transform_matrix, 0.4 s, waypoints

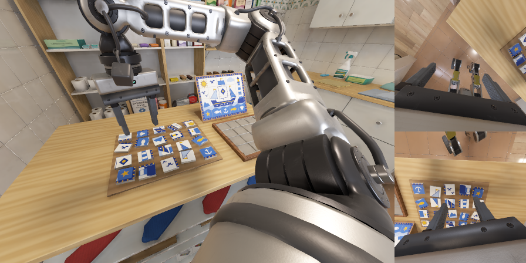R 375 -199 216, 0 0 -100, 25 97 0, 60. L 376 145 246, 0 0 -100, 0 -100 0, 110. Base. Head -52 36. Camera 94 -69 391, 50 -64 -58, -78 -62 0
right matrix: -0.969 0.247 -0.001 0.375 0.247 0.969 0.000 -0.199 0.001 0.000 -1.000 0.216; gripper: 0.060
left matrix: 1.000 0.001 0.001 0.376 0.001 -1.000 0.000 0.145 0.001 0.000 -1.000 0.246; gripper: 0.110
base: 0.000 0.000 0.000
head: -0.902 0.621

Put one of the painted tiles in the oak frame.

right matrix: -0.575 0.818 0.000 0.444 0.818 0.575 0.001 -0.199 0.001 0.000 -1.000 0.164
left matrix: 1.000 0.001 0.001 0.377 0.001 -1.000 0.000 0.145 0.001 0.000 -1.000 0.246
